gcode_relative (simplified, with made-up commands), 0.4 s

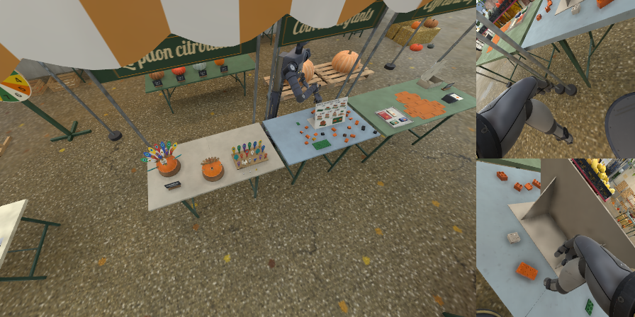R 460 -64 948, -1 0 -100, 97 -23 -1, 33, tips 15 14 125, 15 79 126, 6 43 74, -10 40 66, -21 39 60. L 186 249 847, -5 -2 -100, -100 -6 6, 96, tips 15 12 123, 21 -106 124, 4 -106 125, -13 -107 122, -28 -104 102. Base. Camera 685 -1958 2259, -35 43 -83, 81 59 -4

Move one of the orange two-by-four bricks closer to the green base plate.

T1 G91 G1 X3.0 Y13.4 Z-79.1 A0.2 B-0.1 C0.6 S32.8
